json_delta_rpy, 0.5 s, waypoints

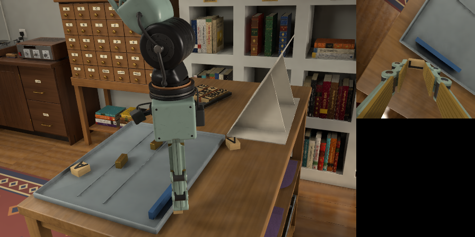R 122 -830 67, 0 0 -100, 89 46 0, 41. Camera -442 -1117 533, 82 40 -41, 42 -91 -6

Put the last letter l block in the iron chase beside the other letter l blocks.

{"arm": {"position": {"x": 89.4, "y": 32.5, "z": 24.2}, "rotation": {"roll": 0.1, "pitch": -0.1, "yaw": 26.1}, "grip": 0.21}}
